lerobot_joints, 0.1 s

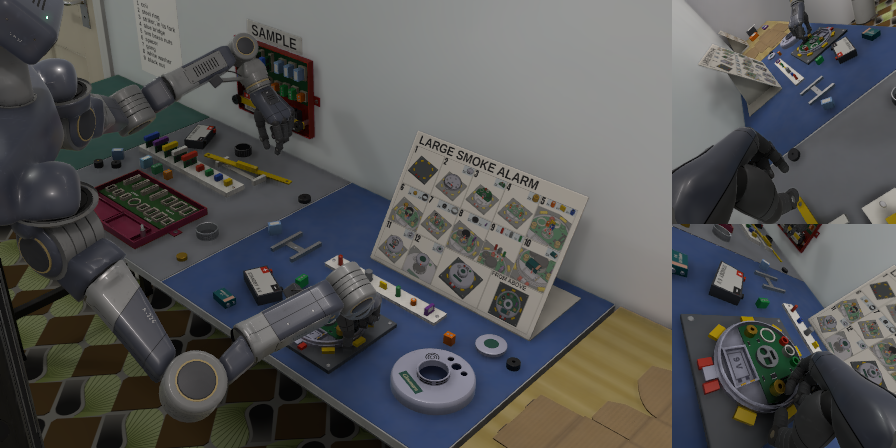R joints 45 57 -71 74 82 -70 -52, 551 -164 20, 2 3 -100, 37 93 4, 9, tips 17 29 106, 18 63 107, 6 43 74, -10 40 66, -21 40 59. L joints 60 72 -52 48 87 -96 -78, 529 454 115, 0 1 -100, -49 87 0, 12, tips 15 -28 124, 15 -65 125, 7 -44 74, -10 -40 66, -21 -39 59. Torso joints 551. Base. Camera 210 -1402 1070, 21 82 -53, 97 -25 -1
{"right_j1.pos": 45.3, "right_j2.pos": 56.8, "right_j3.pos": -71.0, "right_j4.pos": 73.6, "right_j5.pos": 82.3, "right_j6.pos": -69.6, "right_j7.pos": -52.1, "right_grip.pos": 9, "right_thumb_x.pos": 17.4, "right_thumb_y.pos": 29.1, "right_thumb_z.pos": 106.0, "right_index_x.pos": 17.8, "right_index_y.pos": 62.5, "right_index_z.pos": 107.0, "right_middle_x.pos": 6.3, "right_middle_y.pos": 43.3, "right_middle_z.pos": 73.9, "right_ring_x.pos": -9.9, "right_ring_y.pos": 39.9, "right_ring_z.pos": 66.0, "right_little_x.pos": -21.3, "right_little_y.pos": 39.7, "right_little_z.pos": 59.0, "left_j1.pos": 59.9, "left_j2.pos": 71.7, "left_j3.pos": -52.1, "left_j4.pos": 47.6, "left_j5.pos": 87.1, "left_j6.pos": -96.0, "left_j7.pos": -77.6, "left_grip.pos": 12, "left_thumb_x.pos": 14.7, "left_thumb_y.pos": -27.9, "left_thumb_z.pos": 124.0, "left_index_x.pos": 15.1, "left_index_y.pos": -65.4, "left_index_z.pos": 125.2, "left_middle_x.pos": 6.6, "left_middle_y.pos": -43.9, "left_middle_z.pos": 73.9, "left_ring_x.pos": -9.7, "left_ring_y.pos": -40.1, "left_ring_z.pos": 65.7, "left_little_x.pos": -21.4, "left_little_y.pos": -39.2, "left_little_z.pos": 59.4, "t1.pos": 551.1, "forward.pos": 0.0, "left.pos": 0.0, "turn_left.pos": 0.0}

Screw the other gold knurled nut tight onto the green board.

{"right_j1.pos": 37.0, "right_j2.pos": 61.8, "right_j3.pos": -70.0, "right_j4.pos": 61.3, "right_j5.pos": 94.0, "right_j6.pos": -81.7, "right_j7.pos": -76.6, "right_grip.pos": 3, "right_thumb_x.pos": 17.4, "right_thumb_y.pos": 33.8, "right_thumb_z.pos": 106.0, "right_index_x.pos": 17.8, "right_index_y.pos": 58.5, "right_index_z.pos": 108.0, "right_middle_x.pos": 6.3, "right_middle_y.pos": 43.4, "right_middle_z.pos": 74.1, "right_ring_x.pos": -9.9, "right_ring_y.pos": 40.1, "right_ring_z.pos": 65.4, "right_little_x.pos": -21.4, "right_little_y.pos": 38.9, "right_little_z.pos": 59.6, "left_j1.pos": 60.5, "left_j2.pos": 71.4, "left_j3.pos": -52.0, "left_j4.pos": 48.4, "left_j5.pos": 87.2, "left_j6.pos": -96.1, "left_j7.pos": -77.5, "left_grip.pos": 12, "left_thumb_x.pos": 14.7, "left_thumb_y.pos": -28.0, "left_thumb_z.pos": 124.0, "left_index_x.pos": 14.6, "left_index_y.pos": -65.4, "left_index_z.pos": 125.2, "left_middle_x.pos": 6.4, "left_middle_y.pos": -44.0, "left_middle_z.pos": 73.0, "left_ring_x.pos": -9.7, "left_ring_y.pos": -40.0, "left_ring_z.pos": 65.3, "left_little_x.pos": -21.1, "left_little_y.pos": -39.3, "left_little_z.pos": 59.5, "t1.pos": 552.0, "forward.pos": 0.1, "left.pos": 0.0, "turn_left.pos": 0.0}
